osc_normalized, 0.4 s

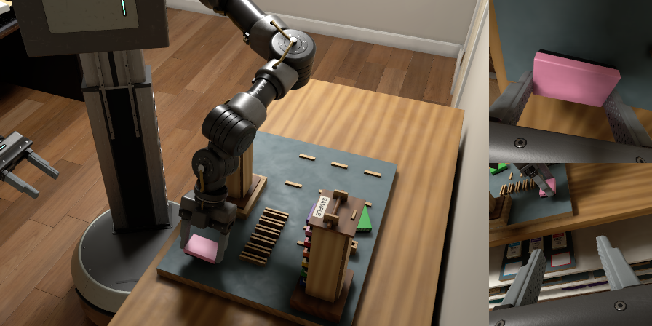R 492 -115 1010, 45 76 -47, 86 -50 0, 56. L 620 207 887, 25 -20 -95, 54 84 -4, 75. Base. Camera 1374 189 1756, -76 11 -64, 15 99 0

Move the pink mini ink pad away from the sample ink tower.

[0.000, 0.000, 0.000, 0.000, 0.000, 0.000, -0.02, -0.004, -0.204, -0.095, 0.029, -0.054, 0.038, -0.26, 0.000, 0.000, 0.000]
